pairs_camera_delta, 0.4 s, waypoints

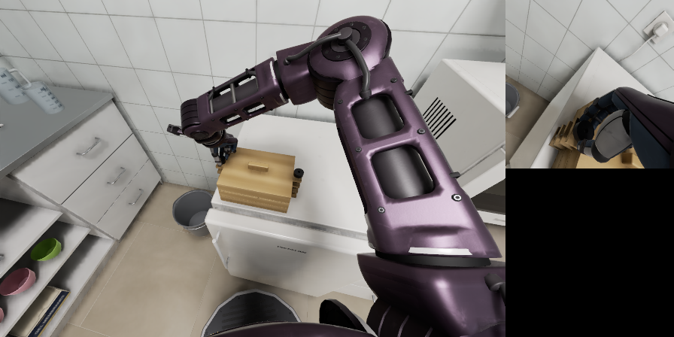R -94 -29 550, -5 74 67, 35 -62 70, 19, tips 9 22 104, 21 54 106, 4 53 104, -9 36 47, -18 35 43. Base. Camera 513, 0 -64 -77

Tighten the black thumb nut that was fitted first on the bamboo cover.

position x=-1 y=-1 z=+0 rotation rx=+0.0 ry=+3.0 rz=+3.5 grip=-15 thumb thumb_x=+12 thumb_y=+22 thumb_z=-7 index index_x=-3 index_y=-13 index_z=-4 middle middle_x=+0 middle_y=-7 middle_z=-3 ring ring_x=+0 ring_y=+0 ring_z=+0 little little_x=+1 little_y=-1 little_z=+1 | base forward=+0 left=+0 turn_left=+0.0
